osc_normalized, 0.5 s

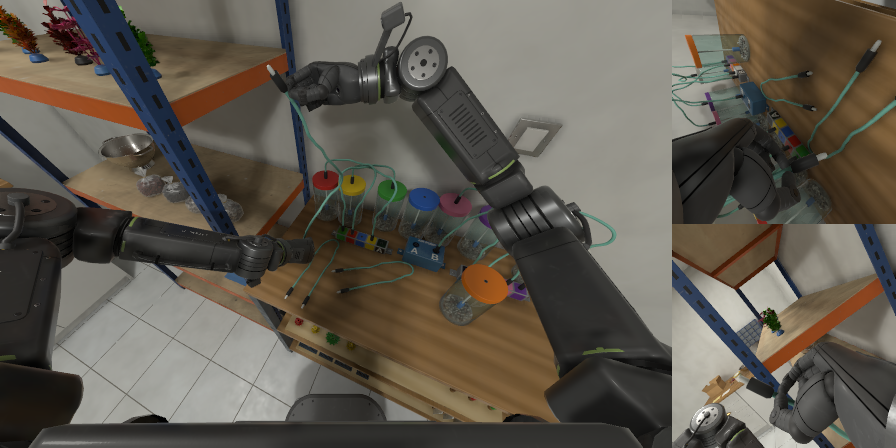R 506 75 543, -56 80 -21, 82 58 0, 0, tips 14 32 91, 16 44 93, 5 38 52, -8 36 47, -18 36 42. L 504 98 145, 79 11 -61, 9 95 28, 0, tips 15 -29 92, 16 -44 93, 5 -36 62, -8 -34 56, -18 -33 50. Base. Head 0 49. Camera 133 0 672, 66 0 -75, 0 -100 0

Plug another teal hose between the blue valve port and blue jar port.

[0.000, 0.000, 0.000, 0.000, 0.000, 0.000, 0.99, 0.000, 0.000, 0.000, 0.000, 0.000, 0.000, 0.000, 0.000, 0.000, 0.000, 0.000, 0.000, 0.000, 0.000, 0.000, 0.000, 0.000, 0.000, 0.000, 0.000, 0.000, 1.00, 0.017, -0.094, -0.063, 0.022, 0.082, -0.070, 0.000, 0.004, -0.024, 0.001, 0.001, -0.026, 0.006, 0.002, -0.015, 0.000, 0.000, 0.000, 0.000, 0.000]
